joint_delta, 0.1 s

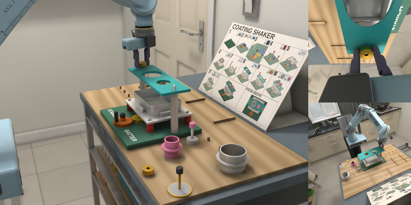R joints -33 45 -26 77 0 74 63, 635 192 1041, 0 -1 -100, -98 -20 0, 29. Torso joints 578. Camera 201 -891 1367, 36 85 -38, 92 -40 -2

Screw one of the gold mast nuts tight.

R462511420507559516733471
